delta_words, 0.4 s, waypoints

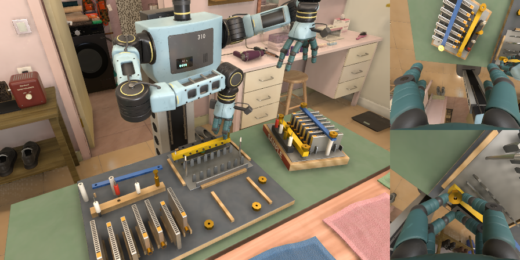R 80 534 777, -8 100 3, -32 0 -95, 18, tips 18 -16 131, 19 18 131, -19 6 127, -19 -6 127. L 343 315 876, 0 100 0, -85 0 -53, 112, tips 19 66 131, 19 -66 131, -19 -66 131, -19 66 131. Base. Camera 607, -2 56 83, 100 3 0

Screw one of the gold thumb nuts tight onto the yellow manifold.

R right 14 up 1 away 11 cw 61 close 15t500512495i500482492m500491496r500509496 L right 0 tipaway 0 B500500500
